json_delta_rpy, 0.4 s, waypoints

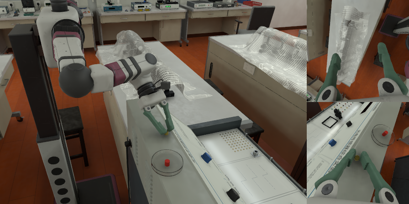R 329 -524 22, 24 -73 -64, -95 -31 0, 13. L 253 292 337, 37 -9 -93, -80 -54 -26, 100. Camera 104 -1075 478, 27 81 -52, 95 -30 1

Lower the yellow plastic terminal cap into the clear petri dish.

{"right": {"position": {"x": -9.1, "y": -28.6, "z": 30.0}, "rotation": {"roll": 0.0, "pitch": 0.0, "yaw": -8.1}, "grip": 0.10}, "left": {"position": {"x": 0.2, "y": -0.1, "z": -0.1}}}
